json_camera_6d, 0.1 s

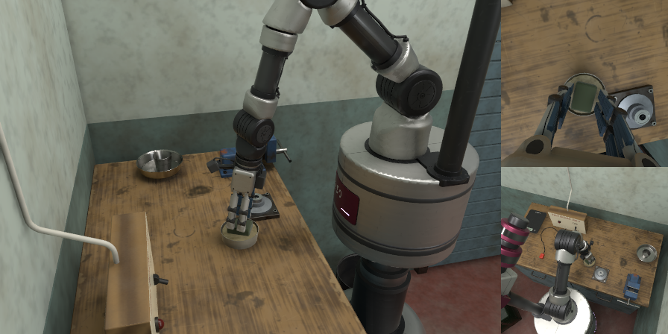R -28 126 1140, -14 84 52, 22 -49 85, 50. Camera 754, 0 -86 -50
{"arm": {"position": [-0.028, 0.126, 1.140], "rotation": [-0.966, -0.231, 0.118, 0.220, -0.487, 0.845], "gripper": 0.050}}

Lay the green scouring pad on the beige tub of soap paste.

{"arm": {"position": [-0.027, 0.091, 1.120], "rotation": [-0.966, -0.233, 0.116, 0.220, -0.494, 0.841], "gripper": 0.061}}
